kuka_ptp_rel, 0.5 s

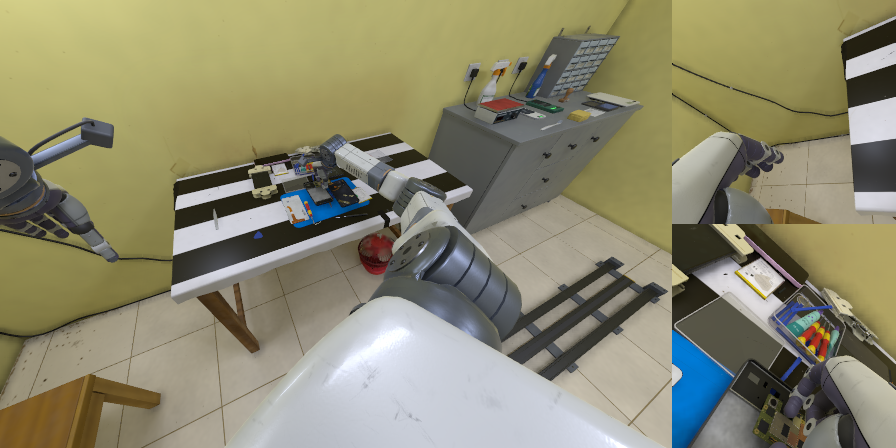R joints 29 61 -17 67 48 -60 20, 570 -644 27, -3 -1 -100, 87 -50 -2, 14, tips 17 27 107, 17 66 108, 6 45 63, -10 43 56, -22 42 51. L joints 97 14 -78 95 62 -96 77, 563 -35 285, 0 0 -100, -100 0 0, 96, tips 15 12 123, 21 -106 124, 4 -106 125, -13 -107 122, -28 -104 102. Torso joints 577. Base. Camera 96 -66 570, 40 -57 -72, -82 -57 0

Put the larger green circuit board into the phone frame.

R: PTP_REL {A1 6.61, A2 -5.53, A3 -2.21, A4 -7.47, A5 -3.36, A6 1.29, A7 -1.55}
R: GRIP(0.0)
L: PTP_REL {A1 -0.02, A2 -0.02, A3 -0.01, A4 -0.06, A5 -0.01, A6 0.02, A7 -0.03}
